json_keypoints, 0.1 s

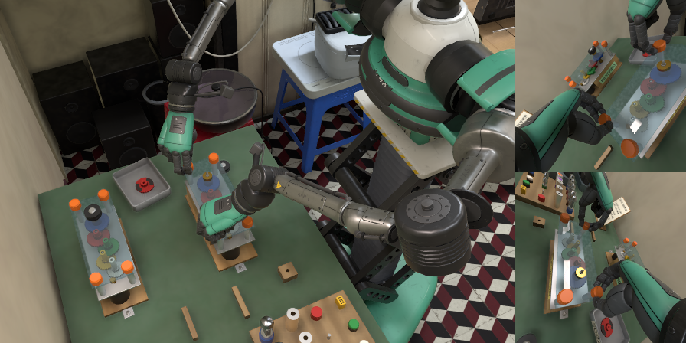R 493 -168 142, 0 0 -100, 56 83 0, 14, tips 13 32 124, 24 63 125, 6 61 125, -9 41 57, -21 40 52. L 492 41 141, 0 1 -100, -93 37 1, 12, tips 26 -34 123, 23 -65 126, 5 -56 123, -10 -41 58, -21 -40 53. Base. Camera 664 626 1085, -26 -58 -77, -91 41 0
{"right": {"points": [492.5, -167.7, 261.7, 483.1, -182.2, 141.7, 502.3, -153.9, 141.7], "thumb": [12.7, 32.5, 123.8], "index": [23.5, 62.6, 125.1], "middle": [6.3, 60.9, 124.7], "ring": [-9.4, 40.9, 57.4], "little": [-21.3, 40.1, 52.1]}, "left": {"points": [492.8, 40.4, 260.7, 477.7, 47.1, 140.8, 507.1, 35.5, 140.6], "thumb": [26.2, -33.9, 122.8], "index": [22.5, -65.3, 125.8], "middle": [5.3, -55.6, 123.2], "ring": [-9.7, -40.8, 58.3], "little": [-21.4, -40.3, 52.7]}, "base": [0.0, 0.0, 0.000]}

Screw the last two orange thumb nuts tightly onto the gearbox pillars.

{"right": {"points": [487.7, -166.5, 261.3, 479.5, -172.4, 141.3, 495.5, -160.3, 141.3], "thumb": [21.7, 43.9, 120.2], "index": [22.5, 55.0, 123.0], "middle": [6.2, 55.4, 122.2], "ring": [-9.9, 41.4, 56.8], "little": [-21.0, 40.2, 52.1]}, "left": {"points": [490.5, 39.0, 259.9, 481.8, 45.7, 139.9, 497.5, 32.7, 139.8], "thumb": [10.1, -44.6, 119.2], "index": [22.5, -53.2, 122.4], "middle": [6.3, -57.7, 123.7], "ring": [-9.8, -41.4, 57.2], "little": [-21.2, -40.6, 52.0]}, "base": [-0.2, -0.1, 0.000]}
